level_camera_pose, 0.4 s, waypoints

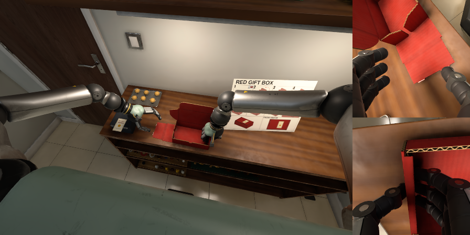R 187 673 332, 1 100 6, -98 0 21, 3, tips 0 -11 142, 23 11 145, 0 10 145, -23 10 145. L -126 612 397, 70 72 -2, -59 56 -58, 78, tips 0 54 145, 23 -41 147, 0 -42 146, -23 -39 147. Base. Head 11 55. Camera 707, 0 82 57, 100 0 0
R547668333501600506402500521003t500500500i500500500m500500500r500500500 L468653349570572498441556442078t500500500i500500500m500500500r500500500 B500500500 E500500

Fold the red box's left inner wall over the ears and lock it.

R547670333502600506402500521000t500524487i500491497m500487495r500487495 L467654351570572504433566466051t500485500i500512500m500512500r500512500 E499499
